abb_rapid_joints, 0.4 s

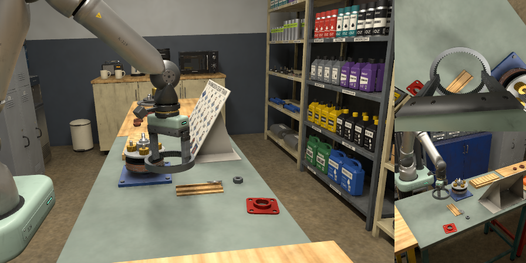R joints -4 20 9 114 -4 47 -30, 482 89 951, 0 0 -100, -71 70 0, 101. Torso joints 498. Base. Camera 474 -727 1247, 10 96 -26, 99 -11 -3
MoveAbsJ [-4.0,19.7,8.8,113.8,-4.4,46.8,-30.4], vmax, fine, tool0;
g_MoveTo 100.5;
Set_torso [497.8];
Set_base [0.0,0.0,0.0];

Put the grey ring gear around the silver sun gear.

MoveAbsJ [-13.3,15.9,12.2,112.7,-4.5,51.9,-18.3], vmax, fine, tool0;
g_MoveTo 110.0;
